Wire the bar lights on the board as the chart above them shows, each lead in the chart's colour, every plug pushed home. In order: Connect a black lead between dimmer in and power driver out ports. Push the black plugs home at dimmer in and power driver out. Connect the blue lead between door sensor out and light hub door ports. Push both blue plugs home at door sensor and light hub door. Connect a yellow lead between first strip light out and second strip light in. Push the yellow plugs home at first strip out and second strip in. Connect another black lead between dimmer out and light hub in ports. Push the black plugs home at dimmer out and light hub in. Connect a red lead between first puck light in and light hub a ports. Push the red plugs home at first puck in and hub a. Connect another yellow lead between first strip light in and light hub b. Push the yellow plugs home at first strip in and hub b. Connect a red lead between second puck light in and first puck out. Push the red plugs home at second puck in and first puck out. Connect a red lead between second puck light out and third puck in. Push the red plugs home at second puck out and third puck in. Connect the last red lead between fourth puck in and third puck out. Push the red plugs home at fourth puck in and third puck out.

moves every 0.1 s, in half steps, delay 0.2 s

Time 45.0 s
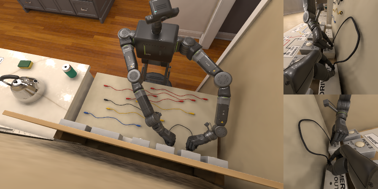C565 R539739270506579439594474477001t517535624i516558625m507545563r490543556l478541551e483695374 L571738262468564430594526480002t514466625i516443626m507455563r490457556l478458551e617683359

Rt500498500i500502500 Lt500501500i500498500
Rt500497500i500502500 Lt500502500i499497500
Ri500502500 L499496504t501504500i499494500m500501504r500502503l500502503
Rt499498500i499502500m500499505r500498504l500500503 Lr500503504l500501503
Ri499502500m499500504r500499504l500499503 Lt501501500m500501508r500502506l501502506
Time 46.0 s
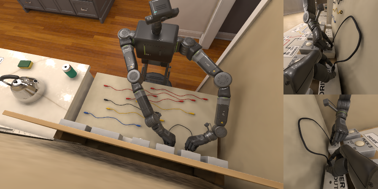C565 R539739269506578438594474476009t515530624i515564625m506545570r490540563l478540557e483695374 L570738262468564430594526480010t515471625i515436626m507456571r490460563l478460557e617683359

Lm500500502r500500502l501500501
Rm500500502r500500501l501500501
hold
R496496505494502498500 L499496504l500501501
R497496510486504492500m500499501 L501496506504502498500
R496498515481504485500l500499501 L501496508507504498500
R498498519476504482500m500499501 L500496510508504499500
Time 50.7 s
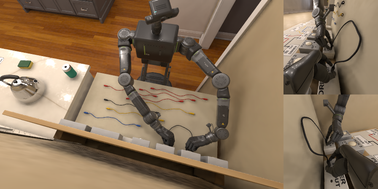C565 R538739270513564424588458479009t516530624i515564626m507543570r490540563l479540557e466704373 L571738262466568435594526478009t515470624i515436626m506457571r490460565l478460557e614683357

Rm500500502 Lm500500502
Rm499501502 Lm500500502l501500501
Rr500500501 Lm500499502
hold
L496496505
R498494506
hold
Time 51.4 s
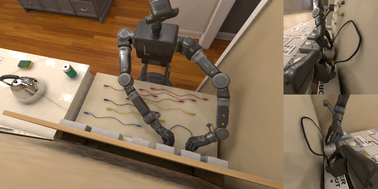C565 R538739270513564424588458480009t515530624i516564626m506543574r490540566l478539559e466704373 L571738262466568435594526478009t515470624i515436626m506456574r490460566l479461559e614683357

hold
L498496503500502500500
hold
R501498506
R504500508
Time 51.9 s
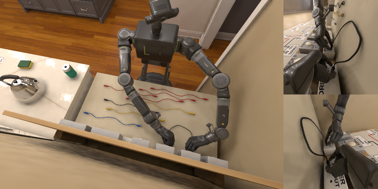C565 R538738270513564424588457480009t515530624i516564626m506543574r490540566l478540559e466703373 L571738262466568435594526478009t515470624i515436626m506456575r490460566l479461559e614683357

R506500509t499505500i500494500
hold
Rt500505500i501493500
Rt501500500i501493500
Rt500502499i500496499
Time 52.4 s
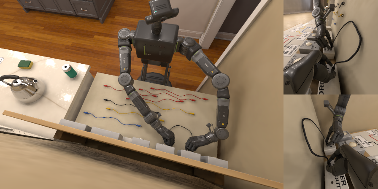C565 R539739270513564424588457479003t515533625i516559626m506543574r490540566l478540559e466703373 L571738262466568435594526478009t515470624i515436626m506456575r490460566l479461559e614683357

Rt502519493i503482492m500500499r500501499l500500499
Rt504536484i506469482m501500497r500500497l500500497
R498498506t506545474i509460472l501500497
R496496505t507544475i509461473m500500497r500500497 L499496504
R491494498m500500497r500500497l501501498
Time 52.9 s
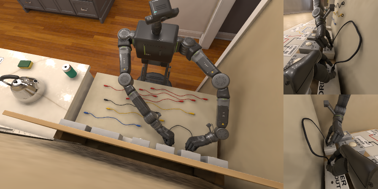C565 R539739270513564424588458479000t515534624i517555625m506543572r491540564l478540557e466703373 L571738262466568435594526478009t515470624i515436626m506456575r490460566l479461559e614683357

R488492493t507542476i509460473m500500497l500500498
R486494489m500500497r500500497l500500498
R484496485499502502500i509459472m500500497l500500498
R482498481t505541477m500500497r499500497l500501498
hold
